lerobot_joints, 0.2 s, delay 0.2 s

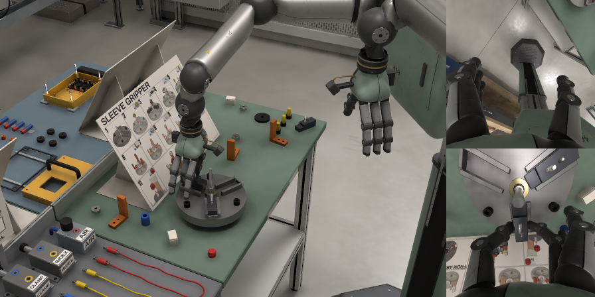R joints 94 20 -116 68 -67 12 90, 633 -173 95, 1 1 -100, 64 77 1, 17, tips 0 -18 144, 23 78 145, 0 17 146, -23 78 145. L joints 134 38 -87 140 -80 45 -73, 311 130 399, 0 0 -100, 0 -100 0, 126, tips 0 76 145, 23 -74 147, 0 -74 147, -23 -74 147. Torso joints 832. Base. Camera 852 1096 1119, -19 -79 -59, -97 24 -1
{"right_j1.pos": 93.7, "right_j2.pos": 20.3, "right_j3.pos": -116.3, "right_j4.pos": 68.5, "right_j5.pos": -66.8, "right_j6.pos": 12.0, "right_j7.pos": 89.8, "right_grip.pos": 14, "right_thumb_x.pos": 0.0, "right_thumb_y.pos": -18.3, "right_thumb_z.pos": 144.2, "right_index_x.pos": 23.0, "right_index_y.pos": 78.3, "right_index_z.pos": 144.8, "right_middle_x.pos": 0.0, "right_middle_y.pos": 16.9, "right_middle_z.pos": 146.2, "right_ring_x.pos": -23.0, "right_ring_y.pos": 77.7, "right_ring_z.pos": 144.9, "left_j1.pos": 133.9, "left_j2.pos": 38.4, "left_j3.pos": -87.0, "left_j4.pos": 140.3, "left_j5.pos": -80.3, "left_j6.pos": 44.8, "left_j7.pos": -73.1, "left_grip.pos": 100, "left_thumb_x.pos": 0.0, "left_thumb_y.pos": 75.7, "left_thumb_z.pos": 144.9, "left_index_x.pos": 23.0, "left_index_y.pos": -74.1, "left_index_z.pos": 146.5, "left_middle_x.pos": 0.0, "left_middle_y.pos": -74.1, "left_middle_z.pos": 146.5, "left_ring_x.pos": -23.0, "left_ring_y.pos": -74.1, "left_ring_z.pos": 146.5, "t1.pos": 831.9, "forward.pos": 0.0, "left.pos": 0.0, "turn_left.pos": 0.0}

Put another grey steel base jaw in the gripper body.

{"right_j1.pos": 93.1, "right_j2.pos": 21.1, "right_j3.pos": -116.1, "right_j4.pos": 70.0, "right_j5.pos": -65.3, "right_j6.pos": 10.1, "right_j7.pos": 89.8, "right_grip.pos": 2, "right_thumb_x.pos": 0.0, "right_thumb_y.pos": 3.3, "right_thumb_z.pos": 134.0, "right_index_x.pos": 23.0, "right_index_y.pos": 78.4, "right_index_z.pos": 144.7, "right_middle_x.pos": 0.0, "right_middle_y.pos": -17.3, "right_middle_z.pos": 127.1, "right_ring_x.pos": -23.0, "right_ring_y.pos": 78.4, "right_ring_z.pos": 144.6, "left_j1.pos": 133.9, "left_j2.pos": 38.4, "left_j3.pos": -87.0, "left_j4.pos": 140.3, "left_j5.pos": -80.3, "left_j6.pos": 44.8, "left_j7.pos": -73.1, "left_grip.pos": 100, "left_thumb_x.pos": 0.0, "left_thumb_y.pos": 75.8, "left_thumb_z.pos": 144.9, "left_index_x.pos": 23.0, "left_index_y.pos": -74.1, "left_index_z.pos": 146.5, "left_middle_x.pos": 0.0, "left_middle_y.pos": -74.1, "left_middle_z.pos": 146.5, "left_ring_x.pos": -23.0, "left_ring_y.pos": -74.1, "left_ring_z.pos": 146.5, "t1.pos": 832.0, "forward.pos": 0.0, "left.pos": -0.1, "turn_left.pos": 0.0}
